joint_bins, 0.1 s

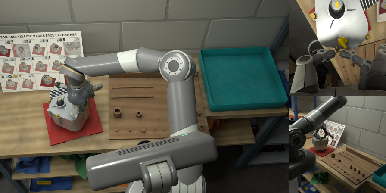R joints 14 57 67 97 -80 80 78, 551 292 179, 0 -1 -100, 86 -51 0, 12, tips 0 -19 158, 30 123 159, 0 16 160, -30 124 157. Torso joints 865. Base. Camera -229 240 1441, 52 -15 -84, -21 -98 4

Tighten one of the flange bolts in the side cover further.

128 128 128 128 128 128 128 19 128 128 128 128 128 128 128 128 128 128 128 128 128 128 128 128
